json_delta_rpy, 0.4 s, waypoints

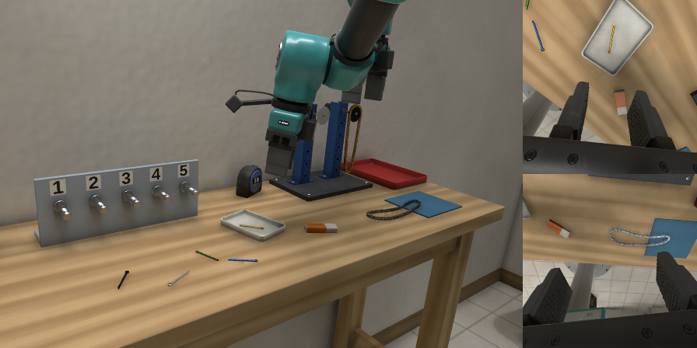R 632 -357 254, 0 0 -100, 0 -100 0, 94. L 672 -133 137, 11 4 -99, 42 -91 1, 45. Camera 246 477 347, 58 -76 -30, -78 -62 6

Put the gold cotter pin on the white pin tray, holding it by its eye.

{"done": true}
